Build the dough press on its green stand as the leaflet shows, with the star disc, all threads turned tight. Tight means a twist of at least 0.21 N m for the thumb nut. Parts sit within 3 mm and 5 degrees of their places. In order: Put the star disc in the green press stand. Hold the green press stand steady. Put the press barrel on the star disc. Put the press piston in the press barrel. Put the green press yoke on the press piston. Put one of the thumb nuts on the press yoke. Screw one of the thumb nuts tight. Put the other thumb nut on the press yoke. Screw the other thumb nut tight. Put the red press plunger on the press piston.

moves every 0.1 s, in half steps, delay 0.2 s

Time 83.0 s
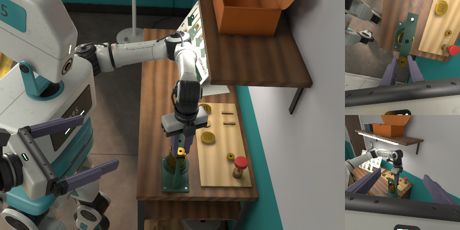C547 R473656375574527562562507422128e415708307 L524737430500600500593500538037e520686502

L498500501500412500500
L500500500500394500500
L500500500500392500500e496484502
L500500500500392500500
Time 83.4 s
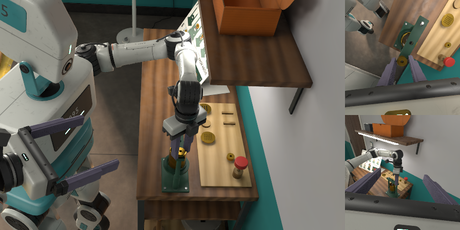C547 R473656375574527562562507422128e415708307 L524737430500600500574500568037e520685503

L500500500500392500500
L500500500500392500500
L500500500500392500500
L500500500500390500500e495480503
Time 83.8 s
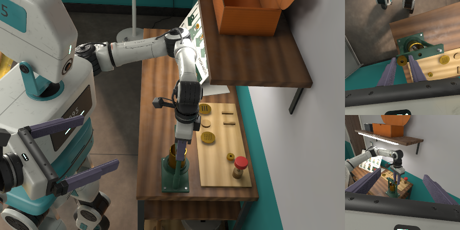C547 R473656375574527562562507422128e415708307 L524737430500600501499499600037e520683503

L500500500500390500500
L500500500500392500500
L500500500500392500500
L500500500499392498500
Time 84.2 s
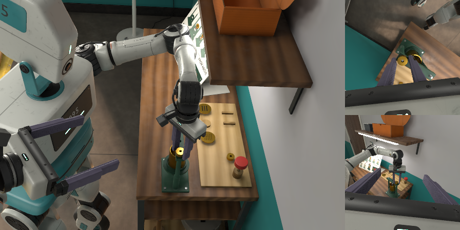C547 R473656375574527562562507422128e415708307 L524737430500600501419499558037e519679503

L500500500500392500500
L500500500500392500500e494480501
L500500500500392500500
L500500500500392500500
